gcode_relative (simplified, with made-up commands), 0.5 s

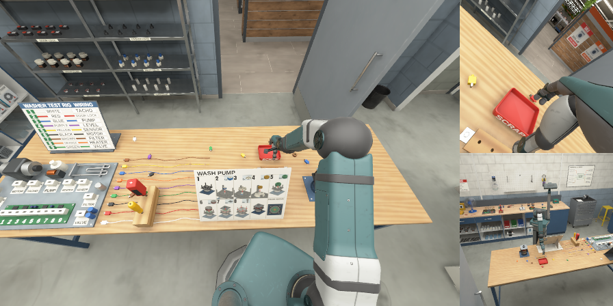R 578 331 139, 2 -2 -100, 84 55 1, 82, tips 15 -2 124, 24 95 125, 6 95 126. Base. Head 35 56. Camera -2 214 915, 46 32 -83, 57 -82 0

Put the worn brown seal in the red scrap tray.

G91 G1 X89.7 Y-65.4 Z-47.3 A0.7 B1.6 C-10.7 S81.7
